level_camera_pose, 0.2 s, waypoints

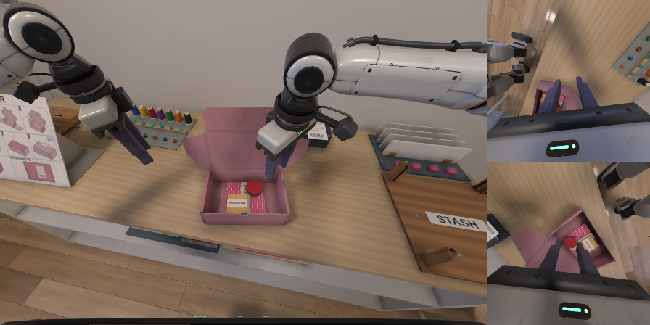R 83 350 288, -1 99 14, -72 9 -69, 40. L -251 323 317, 11 99 8, -44 -3 90, 40. Base. Head 0 49. Camera 540, 0 75 66, 100 0 0
R521587322499599514428509431040 L437581329511599508456497590040 B500500500 E500500

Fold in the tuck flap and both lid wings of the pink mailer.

R526580324499600509451508413040 L441582334510599505482497598040 E499500
